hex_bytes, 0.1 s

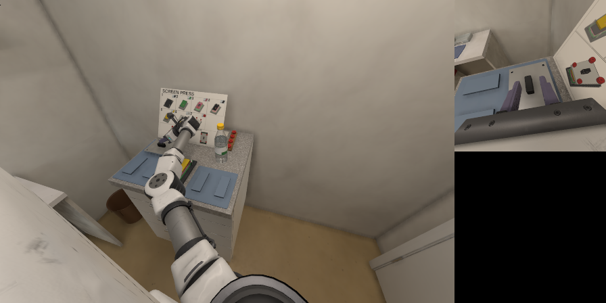R -348 480 686, -80 54 26, 30 -1 95, 38. Base. Camera 555, 0 64 77, 100 0 0

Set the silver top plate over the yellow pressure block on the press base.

8048037FC80F80D7E9B58800800800
